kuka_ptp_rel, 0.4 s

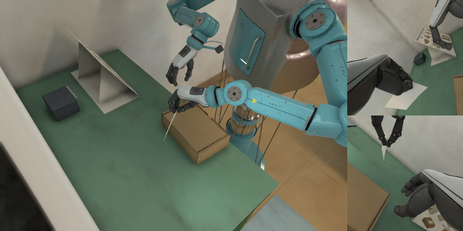R joints 66 11 -80 115 28 -96 75, 398 53 224, 4 1 -100, 96 29 4, 37, tips 15 20 125, 21 72 125, 4 72 125. L joints 44 73 -56 127 42 -30 34, 461 220 252, 33 -22 -92, -77 50 -40, 0, tips 16 -39 124, 22 -50 126, 4 -52 126. Torso joints 410. Base. Camera 639 766 849, -20 -64 -74, -96 27 2

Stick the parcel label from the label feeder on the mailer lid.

R: PTP_REL {A1 4.86, A2 1.28, A3 3.61, A4 -4.42, A5 12.48, A6 12.28, A7 -18.87}
R: GRIP(25.2)
R: SET_thumb({thumb_x 0.6, thumb_y 4.9, thumb_z -0.9})
R: SET_index({index_x 0.0, index_y -4.0, index_z -0.5})
R: SET_middle({middle_x 0.0, middle_y -3.5, middle_z -0.2})
L: PTP_REL {A1 -34.42, A2 -0.77, A3 23.41, A4 4.91, A5 -41.88, A6 13.55, A7 28.77}
